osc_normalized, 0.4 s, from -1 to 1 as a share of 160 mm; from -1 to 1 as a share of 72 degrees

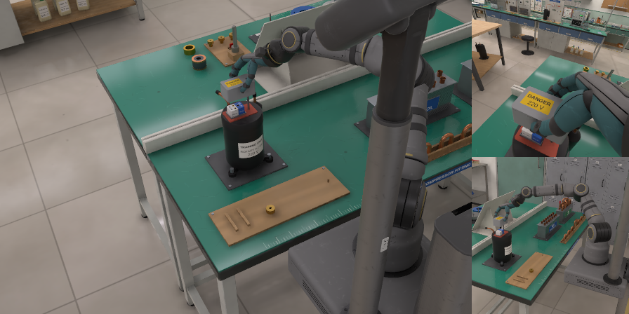R 625 67 278, 0 58 -81, 100 0 0, 44, tips 13 10 105, 20 66 105, 6 67 106. Base. Camera -506 585 1099, 69 -30 -66, -45 -89 -7

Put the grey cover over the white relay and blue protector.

[-0.001, 0.001, -0.026, -0.007, -0.001, 0.014, 0.28, -0.003, -0.011, 0.001, 0.001, 0.008, 0.002, -0.005, 0.009, 0.001, 0.000, 0.000, 0.000]
